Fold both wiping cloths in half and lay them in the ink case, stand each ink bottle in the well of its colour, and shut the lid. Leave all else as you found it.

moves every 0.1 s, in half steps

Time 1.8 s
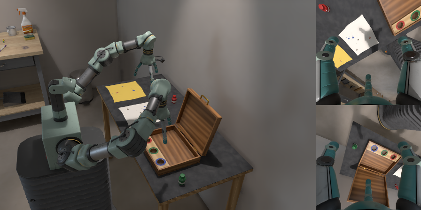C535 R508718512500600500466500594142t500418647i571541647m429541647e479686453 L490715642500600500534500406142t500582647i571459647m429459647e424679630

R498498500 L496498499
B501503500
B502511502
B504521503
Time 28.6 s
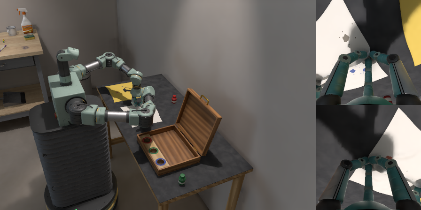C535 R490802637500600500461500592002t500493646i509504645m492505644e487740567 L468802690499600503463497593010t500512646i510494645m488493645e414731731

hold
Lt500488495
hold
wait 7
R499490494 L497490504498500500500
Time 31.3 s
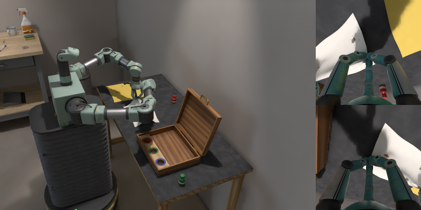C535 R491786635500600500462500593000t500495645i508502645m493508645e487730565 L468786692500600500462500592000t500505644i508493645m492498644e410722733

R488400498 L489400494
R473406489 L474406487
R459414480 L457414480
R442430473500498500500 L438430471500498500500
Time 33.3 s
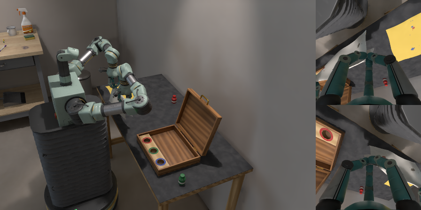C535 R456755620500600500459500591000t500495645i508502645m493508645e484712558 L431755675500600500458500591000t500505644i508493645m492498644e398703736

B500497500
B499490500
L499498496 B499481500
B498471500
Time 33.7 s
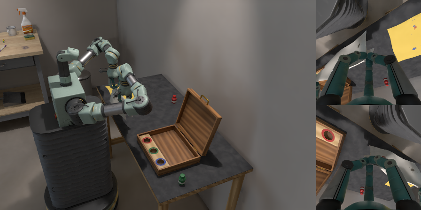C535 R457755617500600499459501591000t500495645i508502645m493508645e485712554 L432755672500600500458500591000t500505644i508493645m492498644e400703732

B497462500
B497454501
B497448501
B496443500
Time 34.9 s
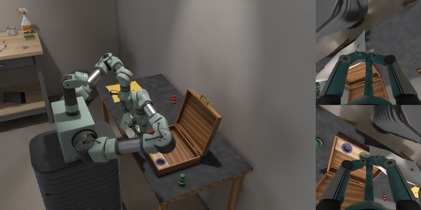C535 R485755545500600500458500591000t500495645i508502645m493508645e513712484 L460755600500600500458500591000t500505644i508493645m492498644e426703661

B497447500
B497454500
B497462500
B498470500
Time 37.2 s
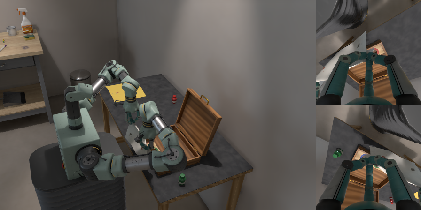C535 R495755521500600500458500591000t500495645i508502645m493508645e523712459 L469755576500600500458500591000t500505644i508493645m492498644e436703637

R497542506500502500500 L501542504500502500500
R498572512 L506572511
R505586517500504500500 L515586517500504500500
R528582525 L538582525
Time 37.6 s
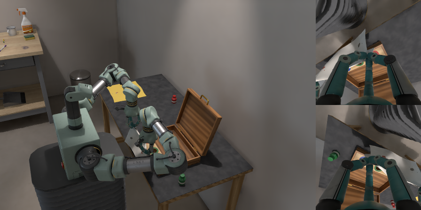C535 R495765523500600499459500591000t500495645i508502645m493508645e525719461 L470766578500600500459500591000t500505644i508493645m492498644e437710639

R553564534 L561564533
R578544538 L582542539
R592528541502500498500 L592528541500502498500
R598520542 L598520542
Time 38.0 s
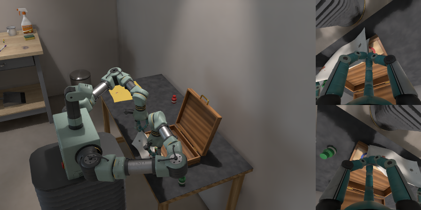C535 R507775530499600499460500592000t500495645i508502645m493508645e526725463 L483775584499600500460500592000t500505644i508493645m492498644e440716639

R598516542 L598518542
R596518542 L596518542
R592518543 L595518539
R588520542 L591520537
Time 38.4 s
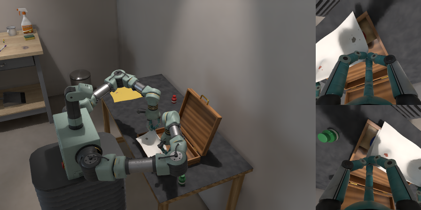C535 R525779537499600500460500592000t500495645i508502645m493508645e526725467 L501779592499600500460500592000t500505644i508493645m492498644e446718635

R584522541 L588522532
R580524541 L584524529
R576526540 L581524527
R568530539 L573530523
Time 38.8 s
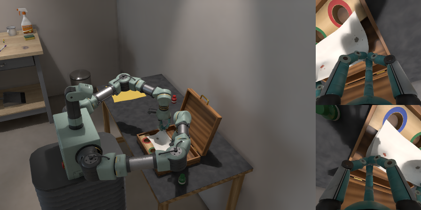C535 R540784545499600500460500592000t500495645i508502645m493508645e526727476 L517783597500600500460500592000t500505644i508493645m492498644e453721628

R557538535 L564538519
R543544530 L551544511
R530546524 L540546505
R521542520 L528542501
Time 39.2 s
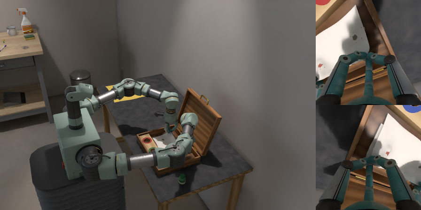C535 R549791551500600500460500592000t500495645i508502645m493508645e525731484 L527791600500600500460500592000t500505644i508493645m492498644e460726622

R514536515 L520536500
R506522509 L512522500
hold
hold
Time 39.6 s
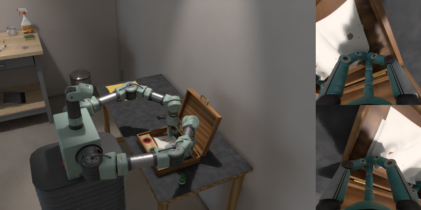C535 R551797553500600500460500592000t500495645i508502645m493508645e524735487 L530797600500600500460500592000t500505644i508493645m492498644e462730619

R498496500
hold
Rt500500499i499502500m500496500 Lt500500499i498504499m501498500
R498496500t500481502i511510502m487503502 L498496498t500520502i512496502m487490503
R498492500t500471501i521516502m478508502 L498492498t500530502i522491502m477483503
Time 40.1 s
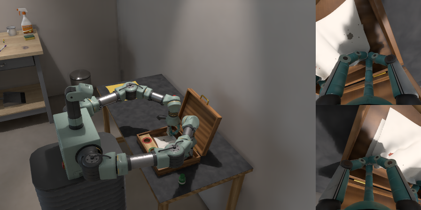C535 R551796553500600500460500592005t500491645i510504645m490507645e524735487 L530797600500600500460500592006t500510645i510493645m490496644e462730619

R496490499t500467500i527518501m472514501 L498490498t500536501i529485501m471481502
R496490499t500481500i517510500m483510500 L496490499t500518500i517490500m483490500
R496490497t500493500i508504500m493505500 L498490502t500505500i507495500m487494500
R500490498i501500500m495503500 L502488502m488497501
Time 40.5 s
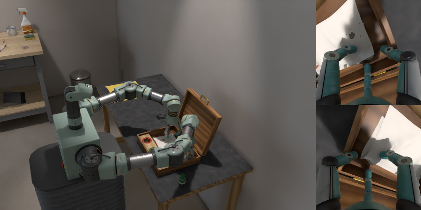C535 R550795553500600500460500592059t500462646i533520646m469518646e524734487 L530795600500600500461500592059t500540646i534481646m473481646e462729620

R501478496t500499501 L500478500i499500500m489498501
R495462495 L496462497t500499500m489498501
R489442494m500500501 L489444496m491499501
R481428493m501499500 L481428493m498500501
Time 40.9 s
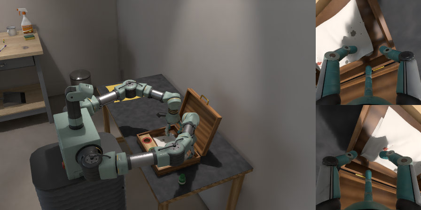C535 R550790553500600500460500592061t500461647i533519646m466520646e524730486 L530790600500600500460500592064t500538647i533481647m462479647e462725620

R468420484t500501500 L464420487m504501500
R452418475 L449418481500498500500m506502500
R433424464 L425422474
R419430455500498502500 L408428467
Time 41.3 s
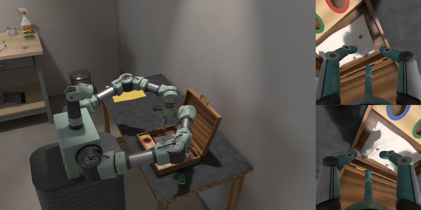C535 R543776549501600500460500592060t500462647i533519646m467519646e524722481 L522776597501600500460500591062t500538647i533481647m466481647e456716624

R408434447 L395434465500498502500
R404434446 L391436464
R402436444498498502500 L391436462498496502500
R404436446 L391436462
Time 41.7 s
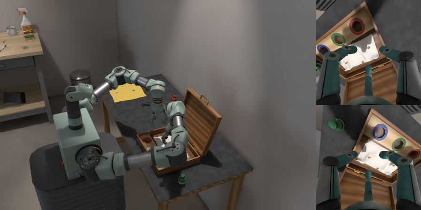C535 R527765540500600500459500591060t500462647i533519646m467519646e524715470 L504765591501600500459500591061t500538647i533481647m467481647e446709632

R411440450500496500500 L398442466
R421448455 L410448470500498502500
R437458464500498502500 L429460477
R454470475 L450470483
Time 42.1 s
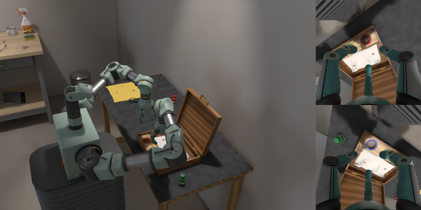C535 R513755532501600501458500591060t500462647i533519646m467519646e523710463 L488756585501600500457500590061t500538647i533481647m467481647e438704635

R474482485 L469480490
R487490494
L494496497
hold
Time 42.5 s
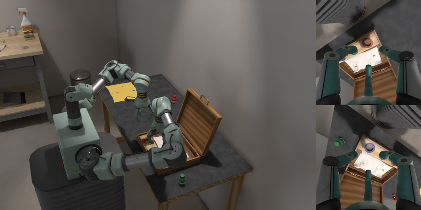C535 R510753530500600500458500591060t500462647i533519646m467519646e522709462 L484753584500600500457500590061t500538647i533481647m467481647e437703636

hold
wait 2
B500502500
B500506500
B501512499
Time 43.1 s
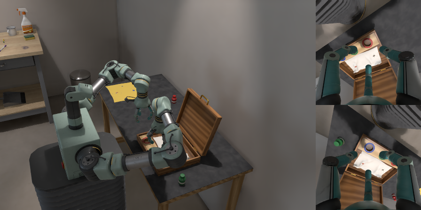C535 R509753530499600500457500590060t500462647i533519646m467519646e522709464 L484753585500600500457500590061t500538647i533481647m467481647e436703637

R495498503 B501518499
B501524499
B501529499
B501535499
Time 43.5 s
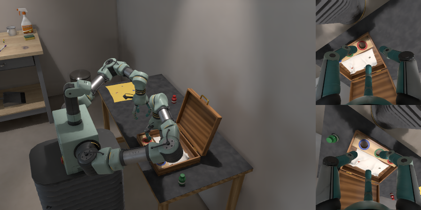C535 R506753539499600500458500591060t500462647i533519646m467519646e518709472 L480754594500600500457500590061t500538647i533481647m467481647e433703646

B501540499
B502544499
B502549498
B503553498
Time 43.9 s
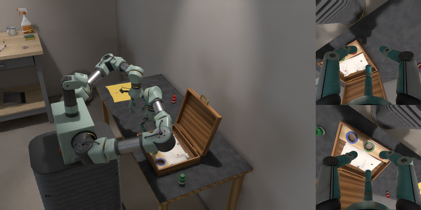C535 R498753556499600500458500591060t500462647i533519646m467519646e510709489 L473753611500600500458500591061t500538647i533481647m467481647e426703663

B503557498
B503561498
B502564498
B502566498
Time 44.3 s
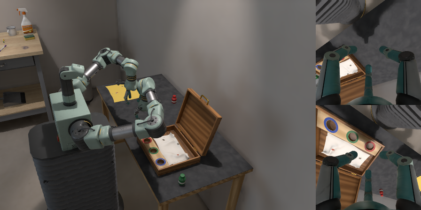C535 R489753580499600500459500591060t500462647i533519646m467519646e500709513 L464754635500600500458500591061t500538647i533481647m467481647e417703687

B503568498
B503570498
B503572498
B503573498
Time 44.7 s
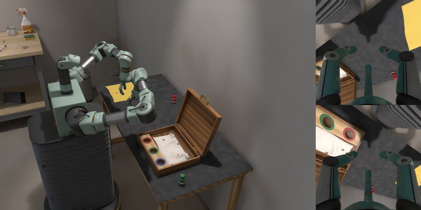C535 R477753607499600500459500591060t500462647i533519646m467519646e488709540 L453753662500600500459500591061t500538647i533481647m467481647e407703715

B503573497
B503573497
B503572498
B503571498
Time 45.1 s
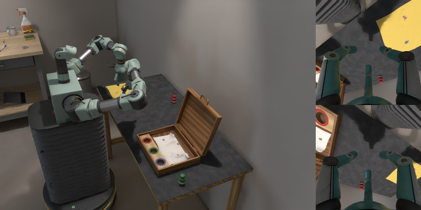C535 R465753637500600500460500592060t500462647i533519646m467519646e476709569 L441753691500600500460500591061t500538647i533481647m467481647e396703744

B503570498
B503568497
B503566498
B503563498
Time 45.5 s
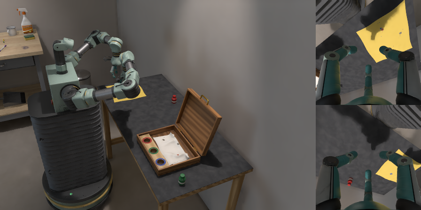C535 R455753664500600500461500592060t500462647i533519646m467519646e465709596 L431754719500600499460500592061t500538647i533481647m467481647e386703772

B503559498
B502556498
B502552498
B502548498
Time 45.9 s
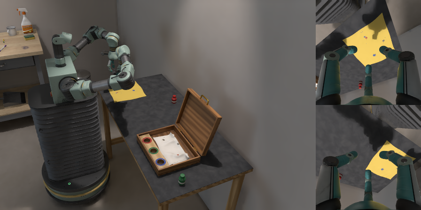C535 R446753686500600500461500592060t500462647i533519646m467519646e456709618 L423754742500600499461500592061t500538647i533481647m467481647e378703795

B502543499
B501538499
B501533499
B501527499
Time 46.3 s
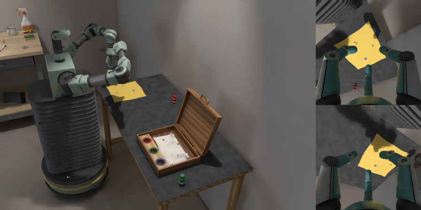C535 R440753702500600500462500592060t500462647i533519646m467519646e450709633 L417754757500600499461500592061t500538647i533481647m467481647e372703810

B501522499
B501516499
B501511500
hold
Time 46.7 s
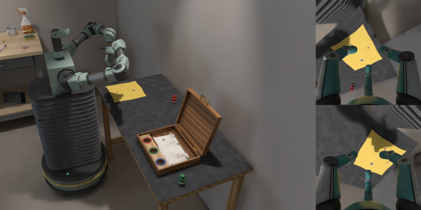C535 R438753709500600500462500592060t500462647i533519646m467519646e447709640 L414754764500600499461500592061t500538647i533481647m467481647e370703817

hold
hold
hold
hold
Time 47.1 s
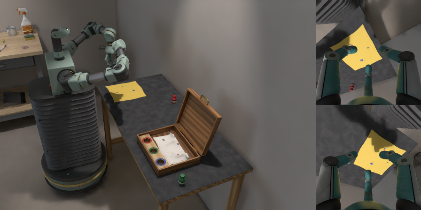C535 R438753708500600500462500592060t500462647i533519646m467519646e447709641 L414753764500600500461500592061t500538647i533481647m467481647e370703818

hold
R506514501 L504514503
R514534500 L513534504
R528562503498500500500 L525562509502500500500
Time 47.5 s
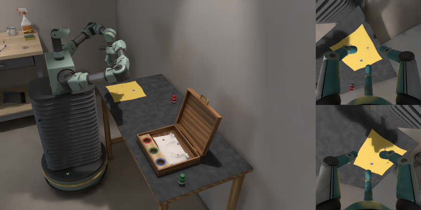C535 R439756709500600500462500592060t500462647i533519646m467519646e448711641 L415756764500600500461500592061t500538647i533481647m467481647e370704818

R538582505 L534582512
R546598506498498498500 L540598515502500500500
R550604507498498498500 L542606518
R550608507 L544608516502498500500
